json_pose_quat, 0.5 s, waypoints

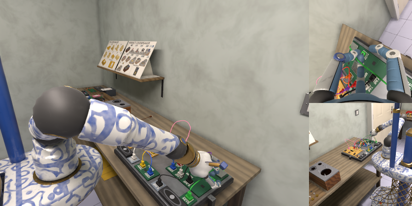R 528 -351 128, 74 -15 -66, -65 12 -75, 16, tips 0 -8 147, 28 16 146, -6 5 146. Base. Camera 17 -637 588, 57 75 -33, 80 -60 2
{"arm": {"position": [0.528, -0.351, 0.128], "rotation": [0.261, -0.581, 0.701, -0.322], "gripper": 0.016, "thumb": [0.000, -0.008, 0.147], "index": [0.028, 0.016, 0.146], "middle": [-0.006, 0.005, 0.146]}, "base": [0.000, 0.000, 0.000]}

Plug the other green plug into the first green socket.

{"arm": {"position": [0.528, -0.350, 0.127], "gripper": 0.006, "index": [0.015, 0.009, 0.149], "middle": [-0.006, 0.003, 0.145]}}
